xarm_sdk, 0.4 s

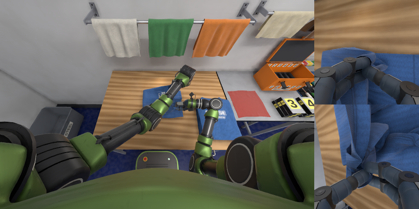R 454 -138 944, 21 67 -72, -1 -73 -68, 0, tips 0 -5 140, 12 5 143, -12 7 144. L 652 -138 944, 39 46 -80, -1 -87 -50, 0, tips 0 2 139, 12 -4 143, -12 -6 144. Base. Head 0 60. Camera 100 -2 1598, 50 0 -87, 0 -100 0
right.set_servo_cartesian([454.3, -138.5, 944.4, -136.4, -8.5, -8.8])
right.set_gripper_position(0)
right.move_thumb(0.0, -4.5, 139.9)
right.move_index(11.5, 5.2, 143.2)
right.move_middle(-11.5, 6.6, 143.5)
left.set_servo_cartesian([652.2, -138.2, 944.2, -148.0, -19.7, -12.3])
left.set_gripper_position(0)
left.move_thumb(0.0, 2.3, 139.4)
left.move_index(11.5, -4.1, 143.2)
left.move_middle(-11.5, -5.7, 144.3)
base.move(0.0, 0.0, 0.0)
head.move(-0.1, 60.1)

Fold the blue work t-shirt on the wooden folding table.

right.set_servo_cartesian([453.5, -157.6, 912.0, -135.4, -8.3, -8.9])
right.move_thumb(0.0, 16.2, 126.9)
right.move_index(11.5, -12.3, 133.9)
right.move_middle(-11.5, -12.8, 133.4)
left.set_servo_cartesian([650.4, -157.4, 911.7, -143.6, -19.7, -14.5])
left.move_thumb(0.0, -16.9, 127.3)
left.move_index(11.5, 13.6, 133.9)
left.move_middle(-11.5, 15.0, 132.4)
base.move(0.0, -0.2, 0.0)
